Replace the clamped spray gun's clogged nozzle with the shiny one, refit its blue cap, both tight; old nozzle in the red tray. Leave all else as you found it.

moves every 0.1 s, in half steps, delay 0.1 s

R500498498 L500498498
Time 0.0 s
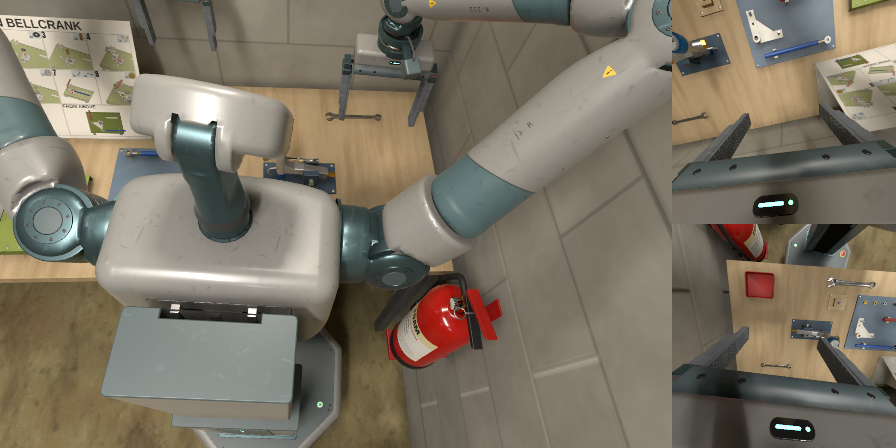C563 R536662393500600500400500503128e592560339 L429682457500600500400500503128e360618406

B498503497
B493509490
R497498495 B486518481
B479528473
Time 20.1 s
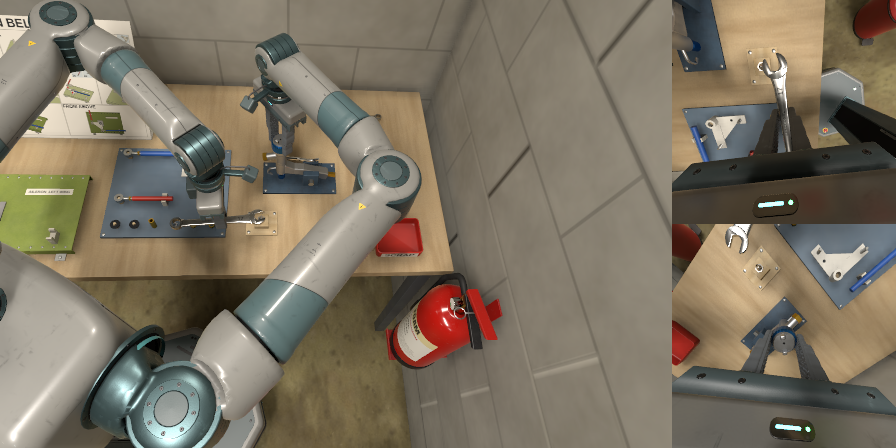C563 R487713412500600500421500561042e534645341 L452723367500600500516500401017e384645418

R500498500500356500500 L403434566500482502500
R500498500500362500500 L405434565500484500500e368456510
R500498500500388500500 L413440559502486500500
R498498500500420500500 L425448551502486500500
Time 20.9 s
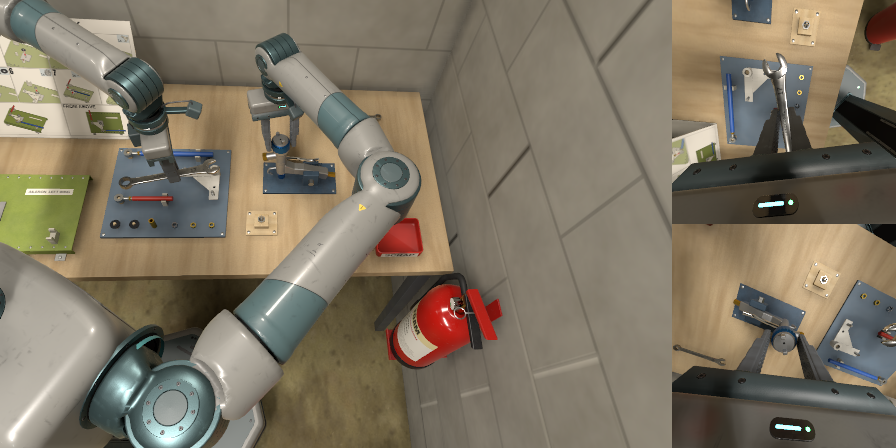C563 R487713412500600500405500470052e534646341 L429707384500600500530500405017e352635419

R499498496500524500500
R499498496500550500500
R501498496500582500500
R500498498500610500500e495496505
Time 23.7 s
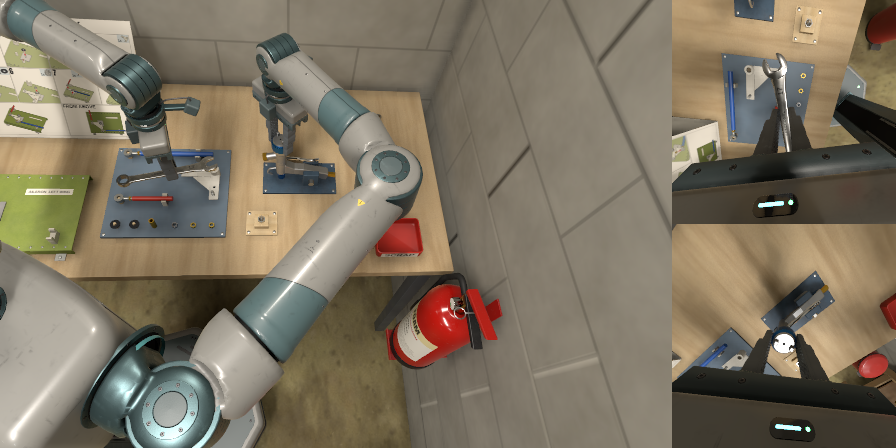C563 R487713412500600500570500428042e534642341 L428707384500600500530500405017e352635419

R499498498500500500490
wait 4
R499498498500476500500
R499498498500450500500
R499498498500416500500
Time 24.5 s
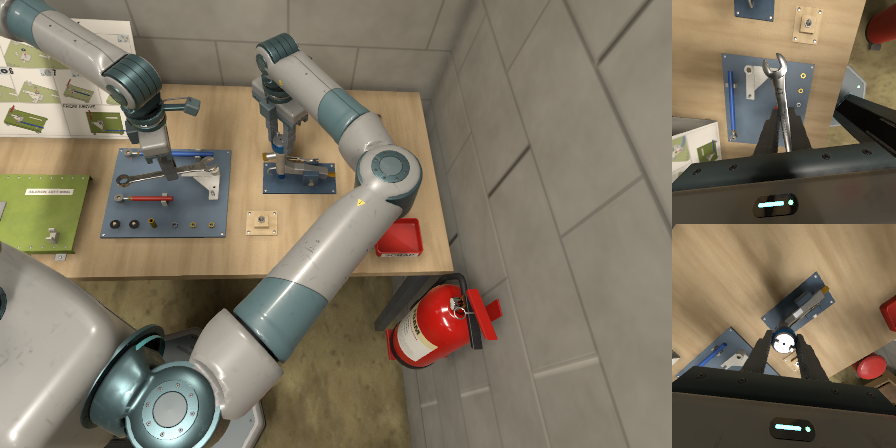C563 R487713412500600500577500436042e534642341 L428707384500600500530500405017e351635419

R499498498500390500500
R499498498500372502500
R499498498500364502500
R499498498500362500500
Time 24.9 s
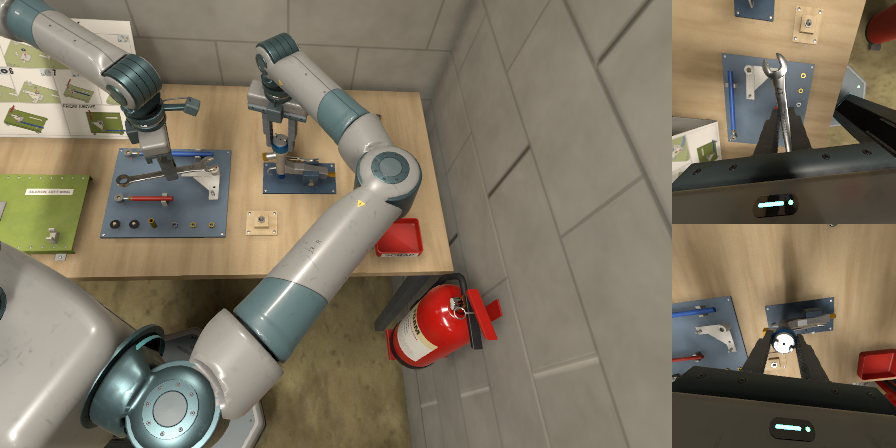C563 R487713412500600500600500497042e534643341 L428707384500600500530500405017e351635419

R499498498500362500500
R499498496500362502500e497504503
R499498496500362502500
R499498496500362500500
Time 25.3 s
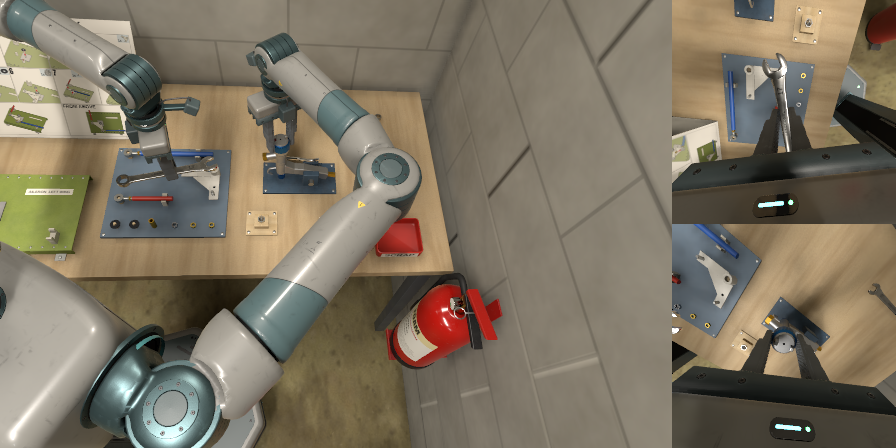C563 R487713412500600500573500569042e534644341 L428707384500600500531500405017e351635419

R499498498500362500500
R499498498498362500500
R499498498498362500500
R499498498500362500500
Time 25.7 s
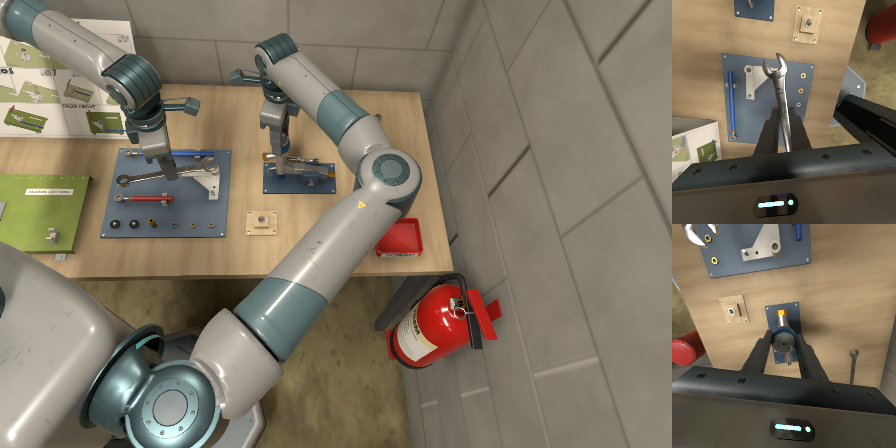C563 R487713412500600500503500600042e534644341 L428707384500600500530500405017e352635419

R500498498498362500500
R500498498498362500500
R500498498500362500500
R500498498500362500500
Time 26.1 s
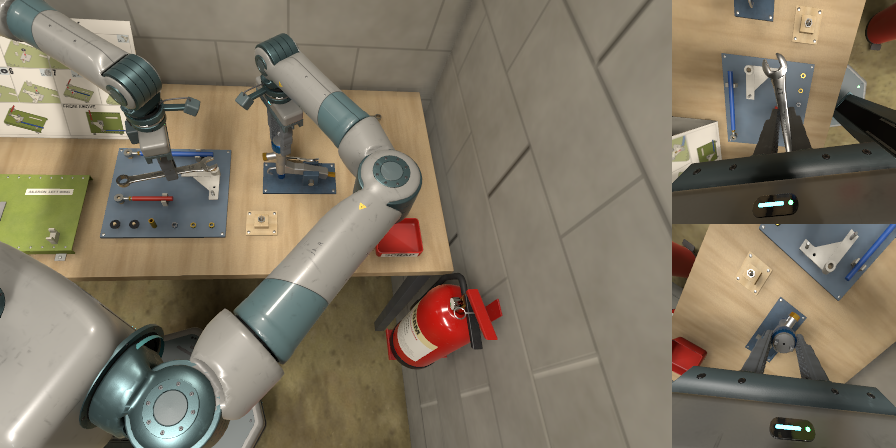C563 R487713412500600500432500573042e534645341 L428707384500600500530500405017e352635419

R500498498500362500500
R500498500500362500500
R498498500500366500500
R498498500500392500500
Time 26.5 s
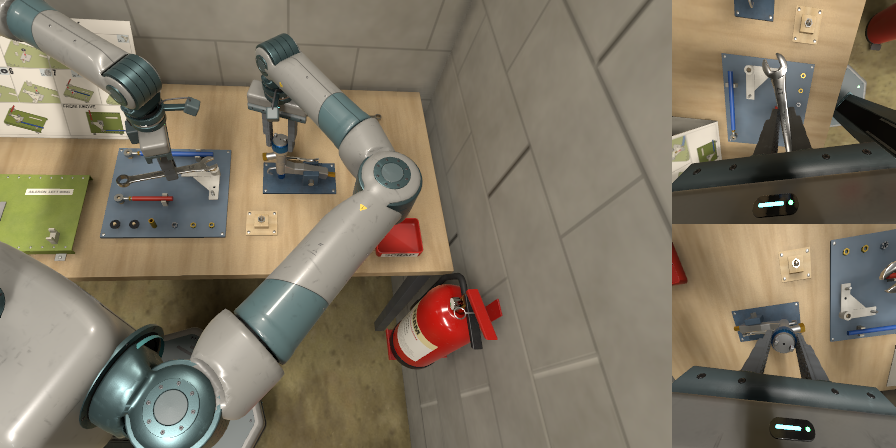C563 R487713412500600500400500505042e534646341 L428707384500600500530500405017e352635419

R498498500500424500500
R498498500500456500500
R498498500500480500510
hold
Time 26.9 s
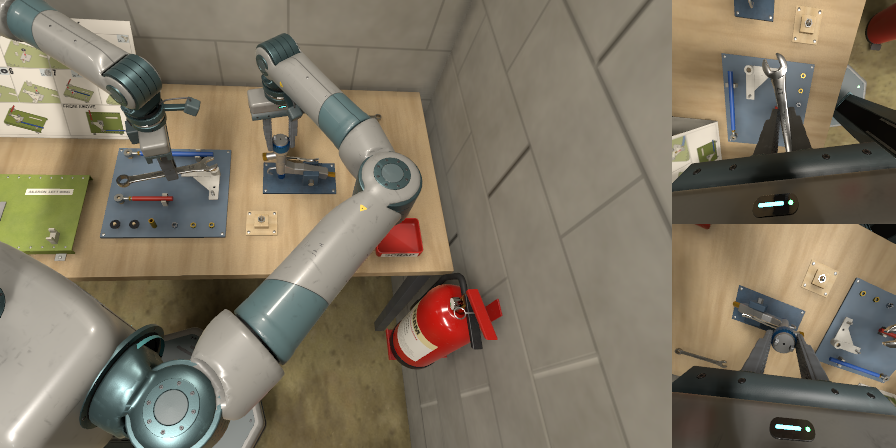C563 R487713412500600500404500471053e534646341 L428707384500600500530500405017e352635419

R499498498500504498500
R501498496500524498500
R501496496500548500500
R500498498500580500500e495492503
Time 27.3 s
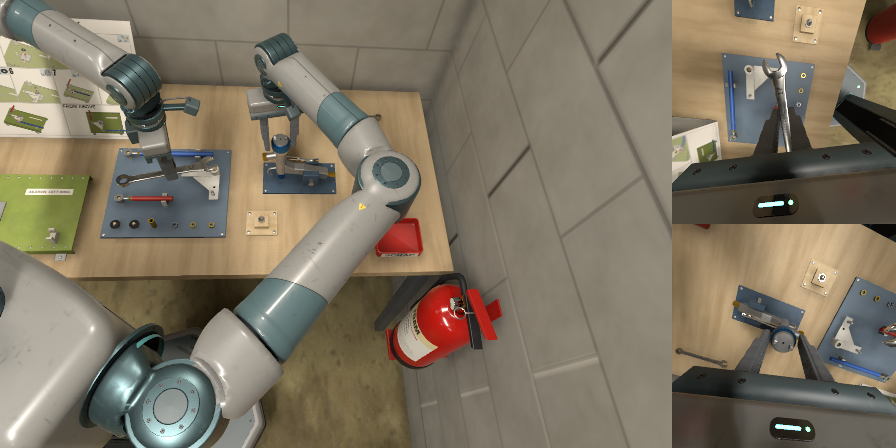C563 R487713412500600500402500481052e534646341 L428707384500600500531500405017e351635419

R500498498500606500500
R500498498500622500500
R499496496500630500500
R499496496500632500500
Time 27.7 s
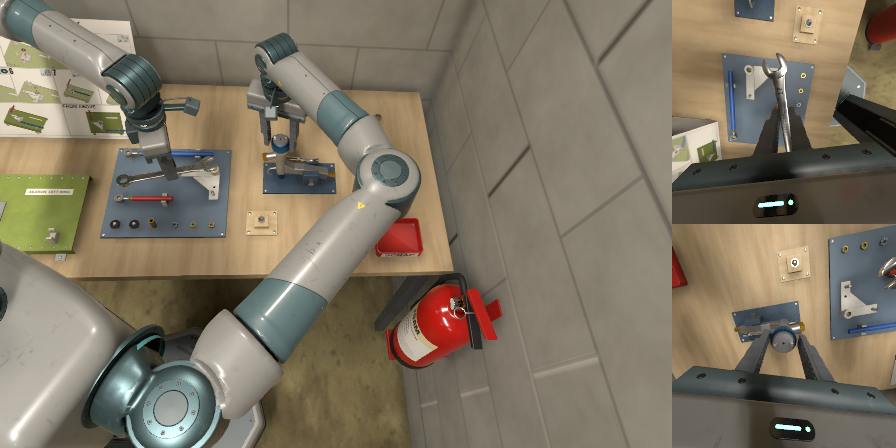C563 R487713412500600500410500543052e534644341 L428707384500600500530500405017e351635419

R501498496500634500500
R500498498500634500500
R500498498500634500500
R499498498500634500500
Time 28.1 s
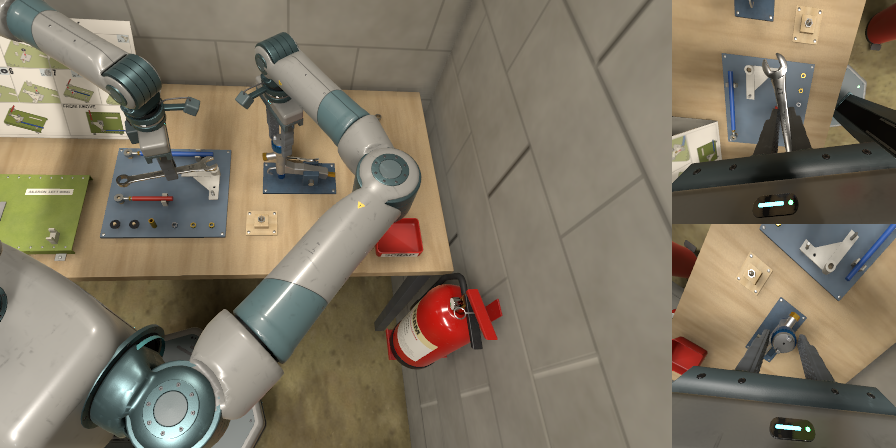C563 R487713412500600499464501593052e534644341 L428707384500600500530500405017e351635419

R499498498500634500500
R499498496500634498500
R501498496500632498500
R501498496500632500500
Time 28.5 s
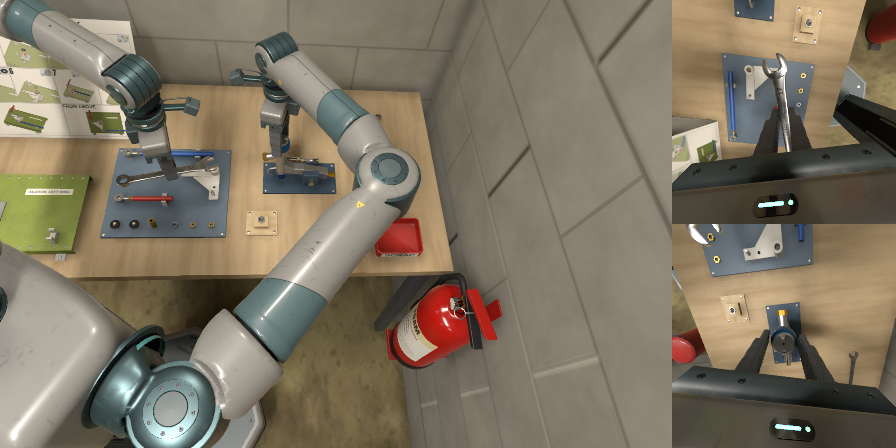C563 R487713412500600499538501592052e533644341 L428707384500600500530500405017e351635419

R500498498502634500500
R500498498502634500500
R499498498500634500500
R499498498500634500500
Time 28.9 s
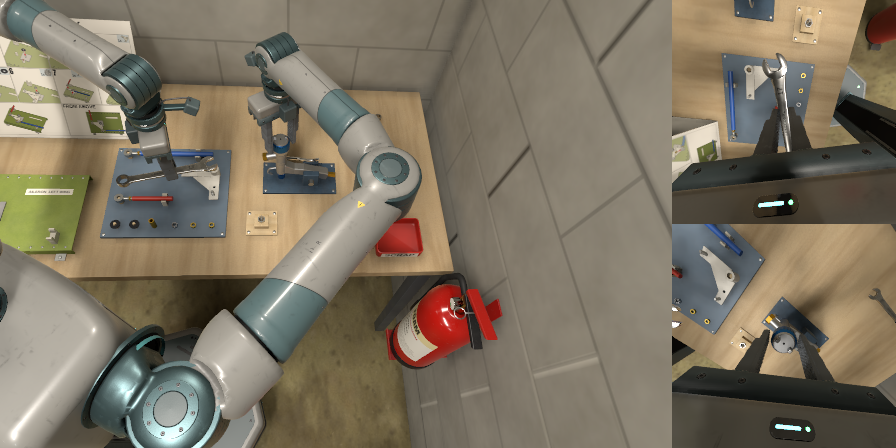C563 R487713412500600500591500541052e534643341 L428707384500600500530500405017e351635419

R499498498500628500500
R499498498500602500500
R500498498500572500460
R501498496500542500460
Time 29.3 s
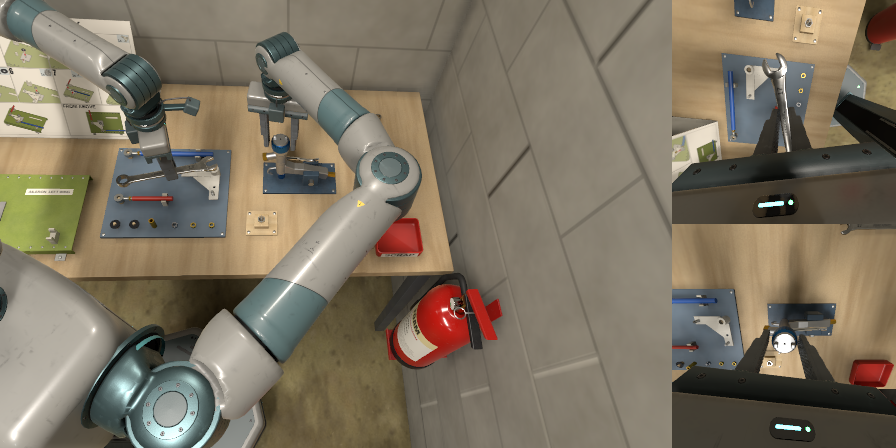C563 R487713412500600499598500481043e534643341 L428707384500600500530500405017e351635419

R499498498500520500460
R499498498500508500490
R499498498500502500490
R499498498500500500490
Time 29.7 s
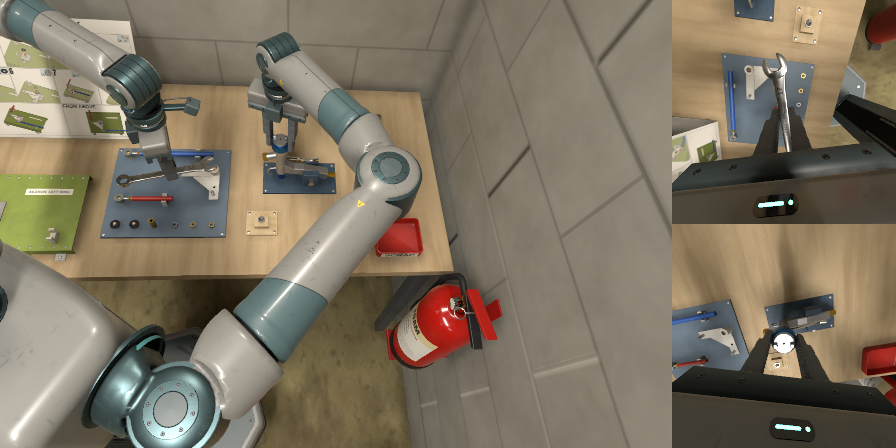C563 R487713412500600499596500472043e534643341 L428707384500600500530500405017e351635419

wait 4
R499498498500476500500
R499498498500448500500
R499498498500414500500
R499498498500388500500e498504501
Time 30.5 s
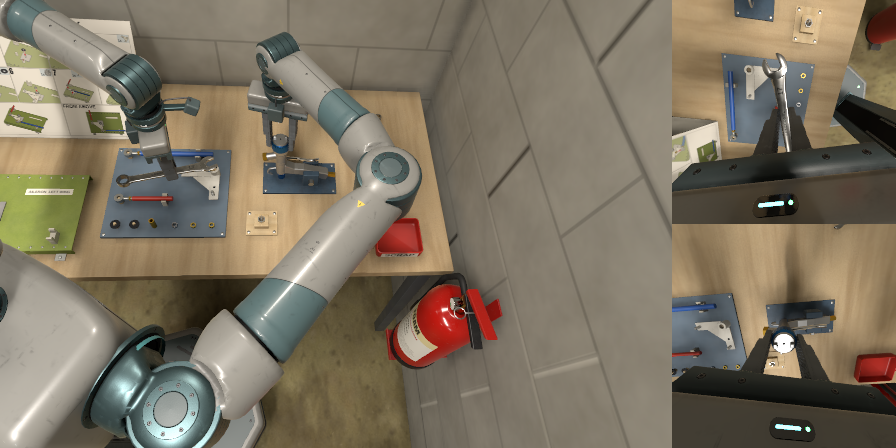C563 R487713412500600499600500495043e534643341 L428707384500600500530500405017e351635419

R499498496500372500500
R499498496500364500500
R499498496500360500500
R499498496500360500500
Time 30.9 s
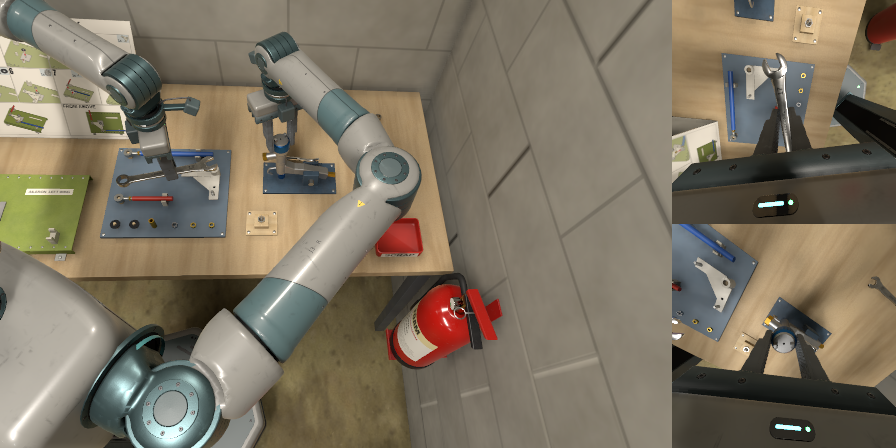C563 R487713412500600499577500564043e534644341 L428707384500600500531500405017e351635419

R499498496500360500500
R499498496500360500500
R499498498500360500500
R499498498500360502500
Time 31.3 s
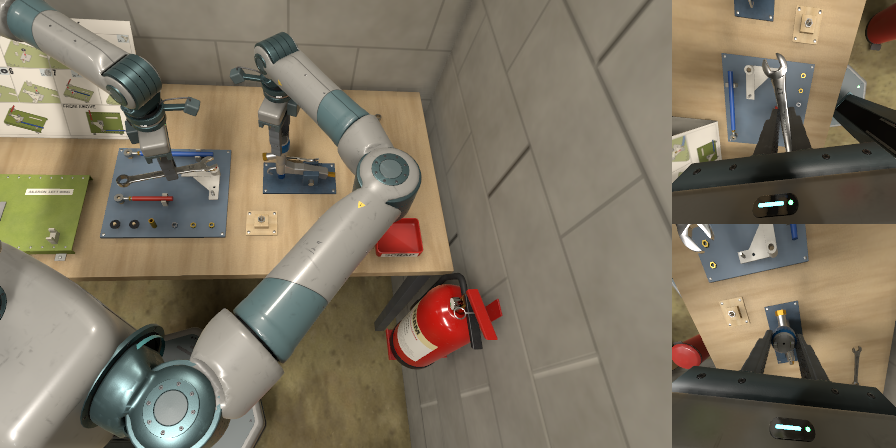C563 R487713412501600500508500600043e534644341 L428707384500600500530500405017e351635419

R499498498500360502500
R499496498500360500500
R499496498500360500500e498496501
R499496498500360500500
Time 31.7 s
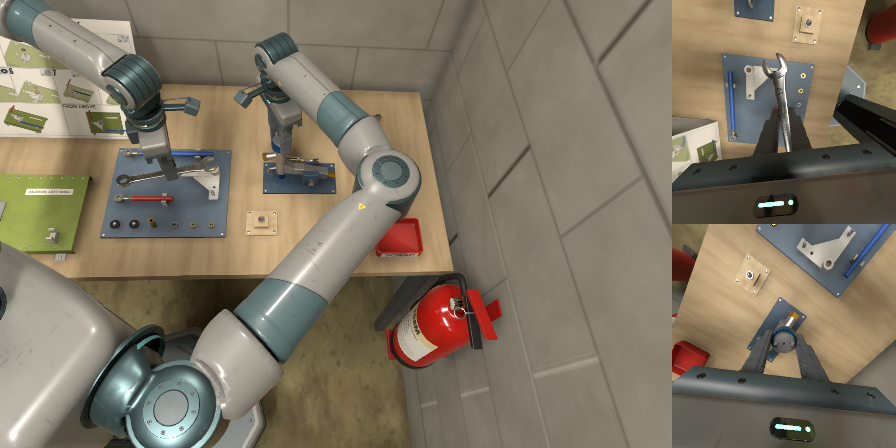C563 R487713412501600500435500576043e534645341 L428707384500600500530500405017e351635419

R499494498500360500500
R499494498500364500500
R499494498500390500500
R499492498500422500500
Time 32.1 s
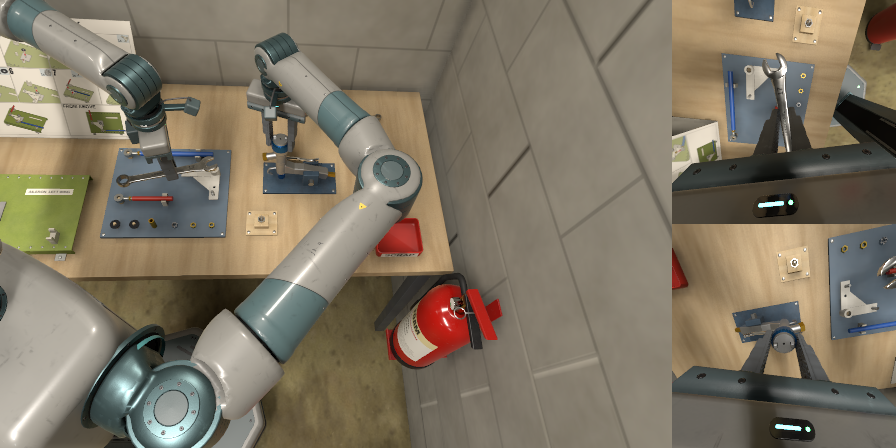C563 R487713412500600500401500511043e534645341 L428707384500600500530500405017e351635419

R499494498500456500500
hold
hold
hold
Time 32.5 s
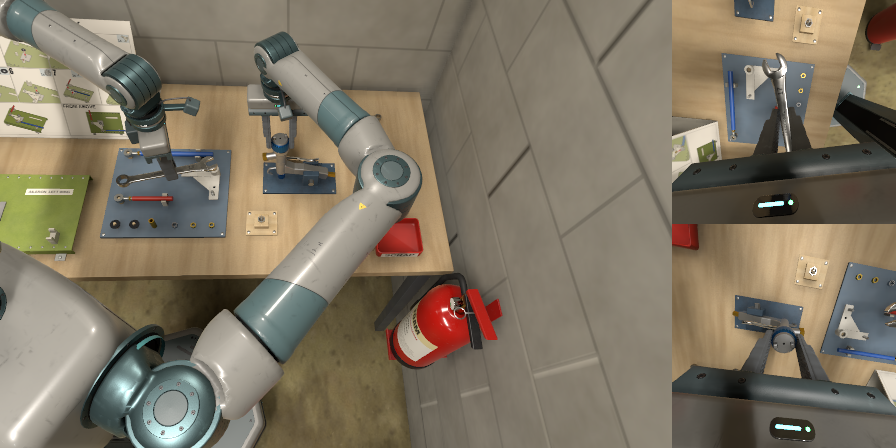C563 R487712412500600500400501492043e534645341 L428707384500600500530500405017e351635419

hold
R499492498
R499484498
R499472498
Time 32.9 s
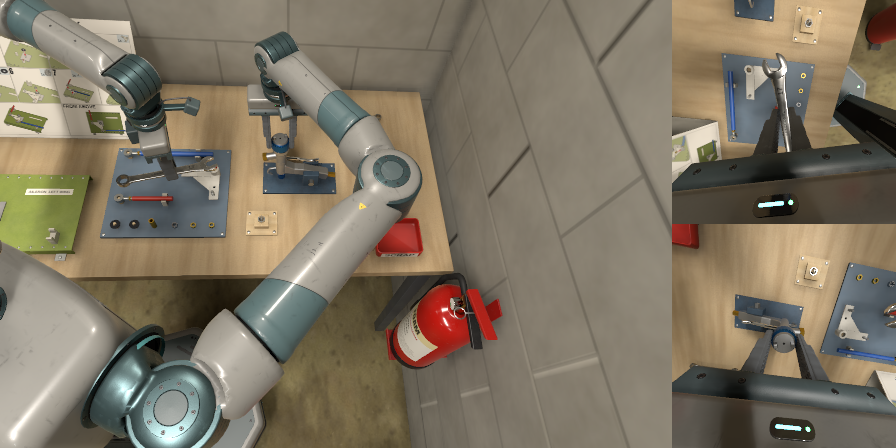C563 R487712412500600500400500492043e534644341 L428707384500600500530500405017e351635419

R499460498
R500450498
R505442497 L502496499
R516444496500506500500 L510496502
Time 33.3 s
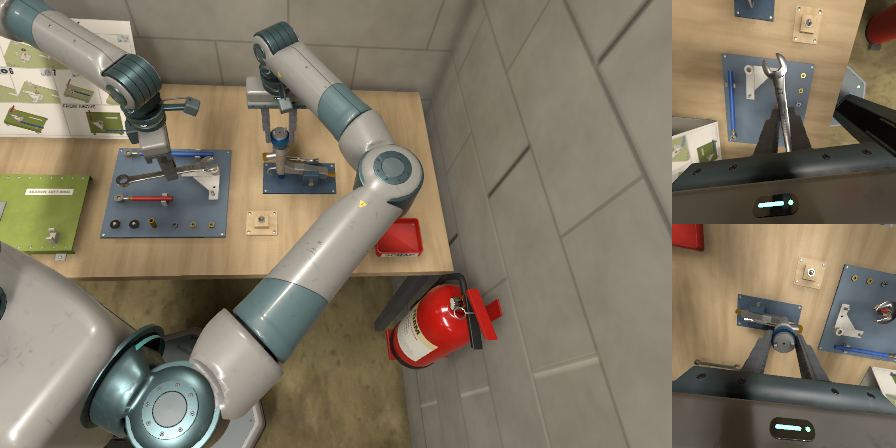C563 R487705412500600500400500492043e534641341 L428707384500600500530500405017e351635419

R530452495500512500500 L524496510
R556468491500522500500 L549496520
R579484489500530500500 L572496532
R600498488500538500500 L596496545e576500500
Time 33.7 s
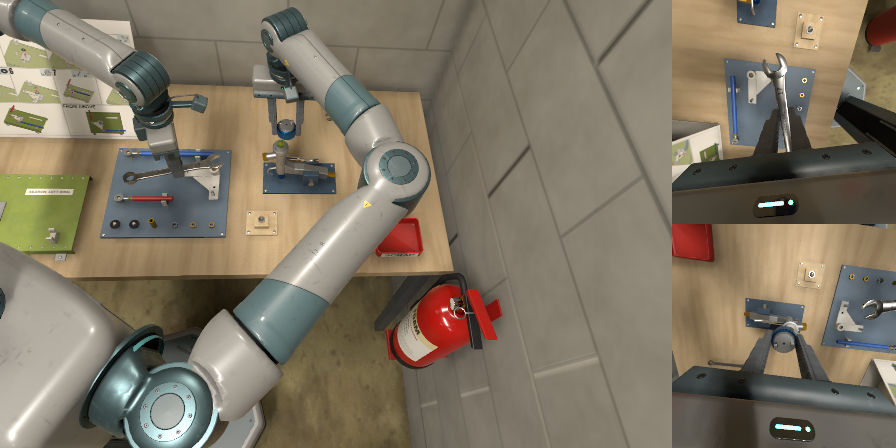C563 R494699411500600500400500502043e537637337 L434707387500600499530499405017e357635420

R613506487500542500500 L611496552e589500498
R619510486500546500500 L611498552502500499500e590504496
R621512485500548500500 L599502549e582508494
R621512487500548500500 L581508541e565510494
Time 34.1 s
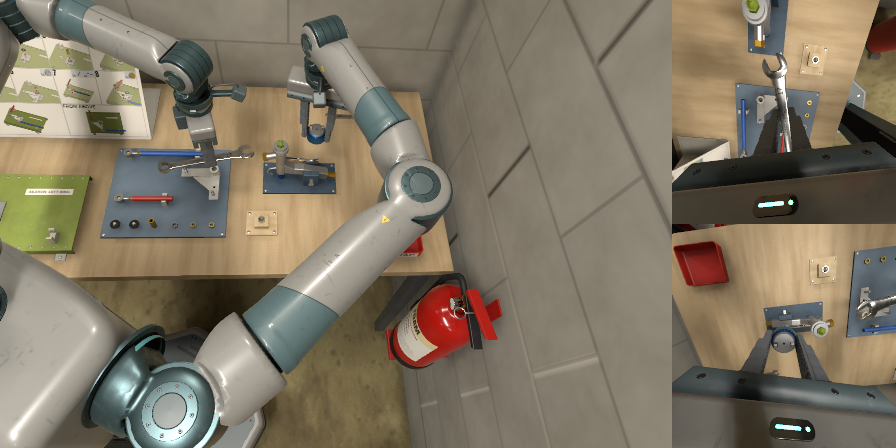C563 R513700410500600500404500527043e544638330 L452707396499600499530500405017e371635419

R617514486500548498500 L562514534
R608526488500548498500 L541516525
R596540489500548498500 L529518517
R577562490500546500500 L516516510
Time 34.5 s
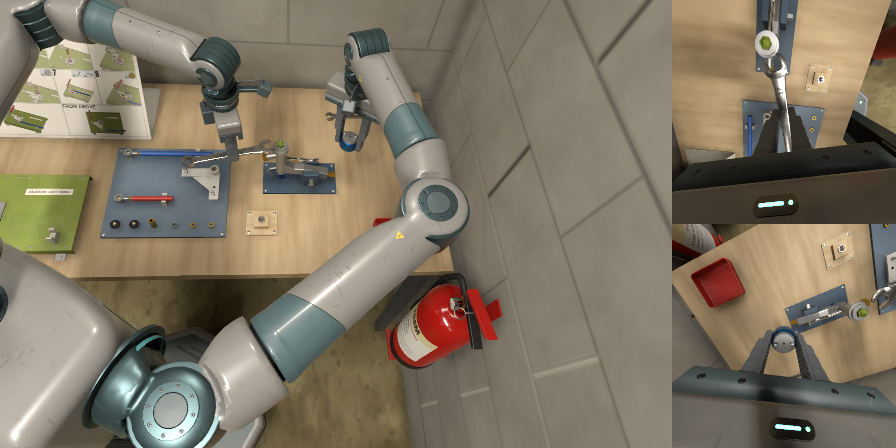C563 R532704408500600500415500552043e550641325 L461710401500600500530500405017e378637418

R562580493500546500500 L507512504
R547598493500546498500
R537608493500548498500
R528614495500548498500 L498498500
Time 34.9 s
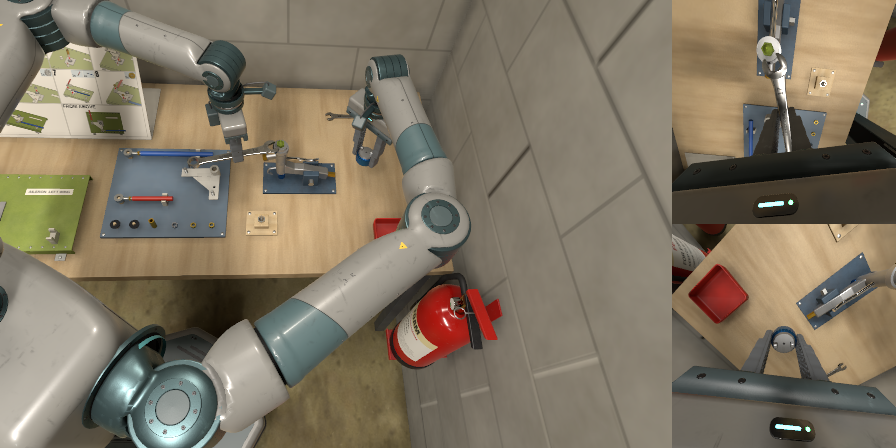C563 R541720407500600500432500573043e552649322 L462712402500600500530500405017e379638418

R524614496502546500500
R517610496502542500500
R511604497500536500500
R505588497500526498500
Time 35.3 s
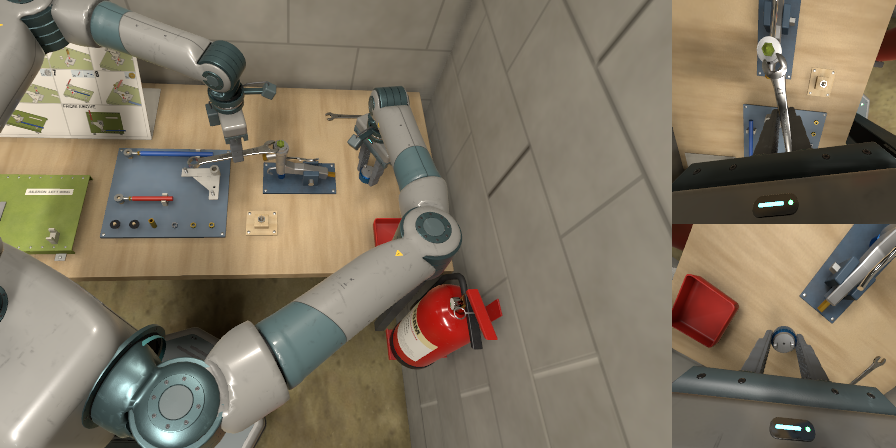C563 R545738407500600500451500587043e551659322 L462712402500600500530500405017e379639418

R500570498500516498500
R499546498
R496528499
R498512500
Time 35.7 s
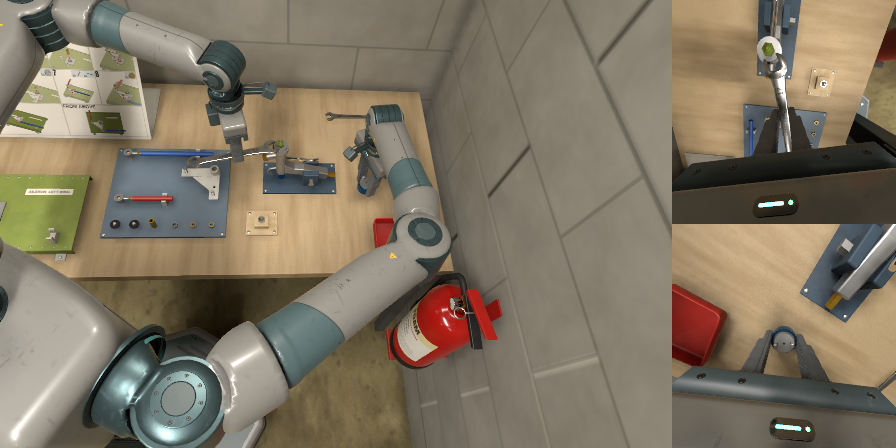C563 R545748407500600500458500591043e550664323 L462712402500600500530500405017e379639418

hold
R499500498
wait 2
R497498497500502500513
hold
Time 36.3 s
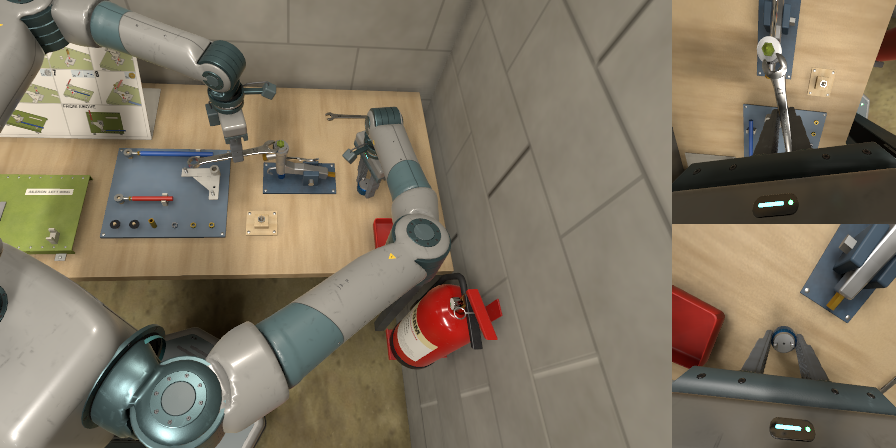C563 R545749407500600500458500591043e550665323 L462712402500600500530500405017e379639418

hold
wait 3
R498498500 L500498498
L502498500
L504498501
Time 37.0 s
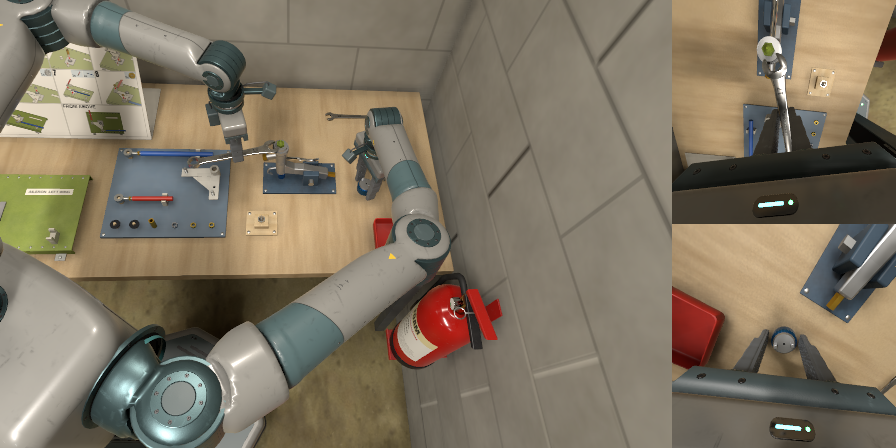C563 R545749407500600500459500591056e550665323 L462712402500600500530500405017e379639418

L505496503
L505496503
L505496503
L507498504
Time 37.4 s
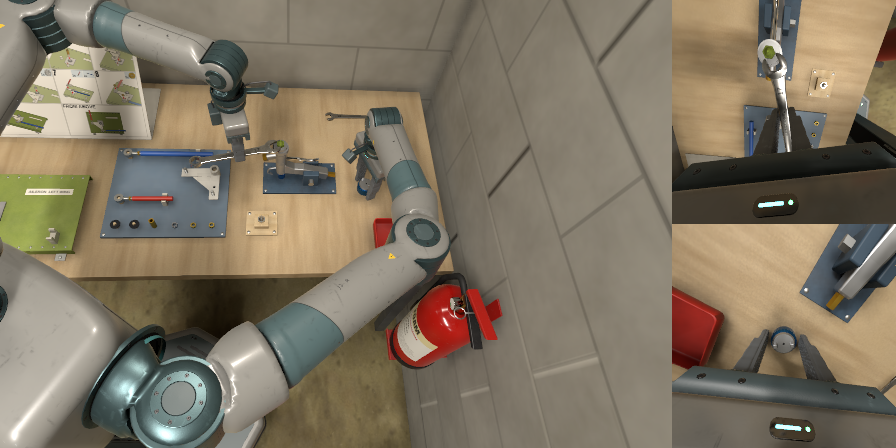C563 R545749407500600500459500591056e550665323 L463712402500600500530500405017e380639418

L509498504
L509498506
L509498506
L509498506
